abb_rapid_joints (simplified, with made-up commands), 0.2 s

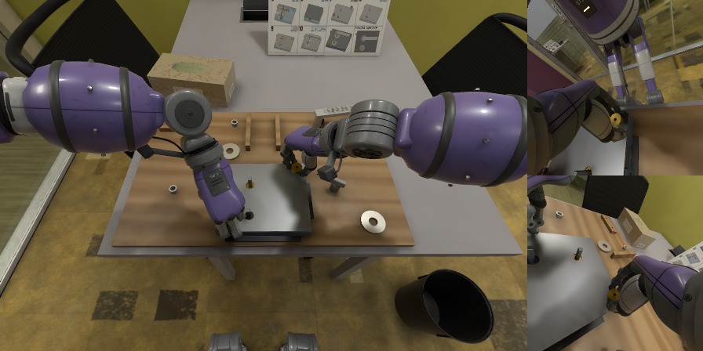R joints 100 49 -96 116 45 -48 41, 475 -78 795, -1 -1 -100, 76 65 -1, 18, tips 15 31 124, 24 64 125, 6 64 125, -10 41 57. L joints 111 39 -107 106 115 -68 -93, 347 82 795, 0 1 -100, 86 51 1, 34, tips 15 -22 125, 24 -71 126, 6 -71 126, -10 -40 66. Torso joints 381. Base. Head 0 58. Camera 171 0 1246, 53 0 -85, 0 -100 0
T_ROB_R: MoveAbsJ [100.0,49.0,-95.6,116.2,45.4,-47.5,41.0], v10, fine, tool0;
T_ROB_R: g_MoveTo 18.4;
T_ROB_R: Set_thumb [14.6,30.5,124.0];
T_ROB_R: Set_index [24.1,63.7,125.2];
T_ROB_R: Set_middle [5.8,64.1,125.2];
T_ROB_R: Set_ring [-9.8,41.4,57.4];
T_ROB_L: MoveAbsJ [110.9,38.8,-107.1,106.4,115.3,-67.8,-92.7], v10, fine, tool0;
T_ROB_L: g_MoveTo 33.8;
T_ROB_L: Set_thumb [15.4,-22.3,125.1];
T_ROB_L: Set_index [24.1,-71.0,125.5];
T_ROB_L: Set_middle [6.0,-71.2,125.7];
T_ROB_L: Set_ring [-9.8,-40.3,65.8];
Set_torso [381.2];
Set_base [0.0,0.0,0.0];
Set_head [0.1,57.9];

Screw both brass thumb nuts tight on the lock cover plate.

T_ROB_R: MoveAbsJ [93.2,44.7,-89.9,120.5,29.5,-68.1,70.0], v150, fine, tool0;
T_ROB_R: g_MoveTo 3.7;
T_ROB_R: Set_thumb [16.7,40.3,120.9];
T_ROB_R: Set_index [23.1,58.2,123.6];
T_ROB_R: Set_middle [5.8,58.9,123.5];
T_ROB_R: Set_ring [-9.8,42.3,55.7];
T_ROB_L: MoveAbsJ [110.5,46.9,-108.0,113.3,111.4,-53.7,-74.3], v200, fine, tool0;
T_ROB_L: g_MoveTo 34.0;
T_ROB_L: Set_thumb [15.5,-22.4,125.1];
T_ROB_L: Set_middle [6.7,-71.2,125.7];
T_ROB_L: Set_ring [-9.9,-40.3,65.9];
Set_base [0.1,0.1,0.0];
